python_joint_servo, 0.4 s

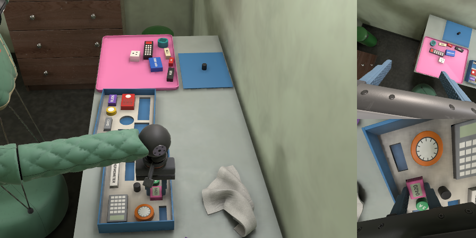R joints 116 77 -121 92 -85 84 108, 713 -686 36, 0 0 -100, -100 8 0, 35. L joints 137 69 -92 117 105 -103 50, 584 383 479, 43 0 -90, 0 -100 0, 110. Torso joints 545. Base. Camera 659 -1447 966, 12 75 -65, 99 -14 2
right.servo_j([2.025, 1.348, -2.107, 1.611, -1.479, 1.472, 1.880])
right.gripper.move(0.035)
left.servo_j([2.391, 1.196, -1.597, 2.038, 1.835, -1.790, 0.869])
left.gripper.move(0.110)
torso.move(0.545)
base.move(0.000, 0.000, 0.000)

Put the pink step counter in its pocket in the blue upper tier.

right.servo_j([2.020, 1.350, -2.106, 1.608, -1.474, 1.465, 1.875])
right.gripper.move(0.045)
left.servo_j([2.391, 1.195, -1.597, 2.037, 1.835, -1.790, 0.869])
